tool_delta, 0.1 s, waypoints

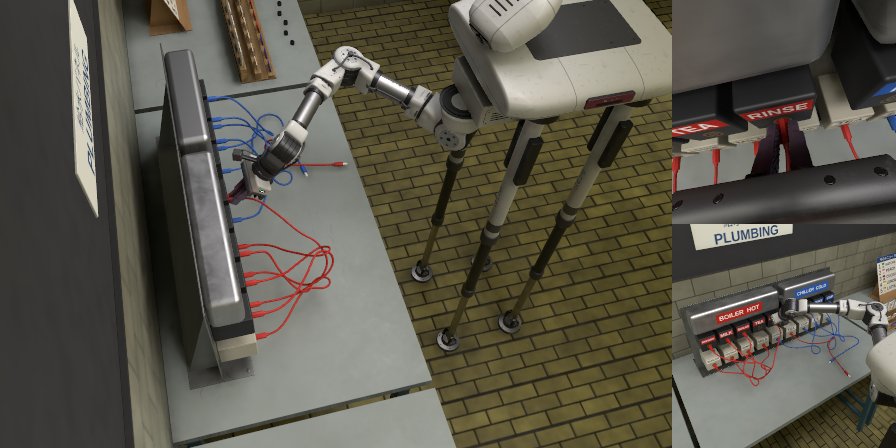R -238 1431 1082, -64 75 -15, -26 -2 97, 12. Base. Camera 1640, 2 82 57, 100 -3 0

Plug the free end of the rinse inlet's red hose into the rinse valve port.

R500500500500499500518 B500500500
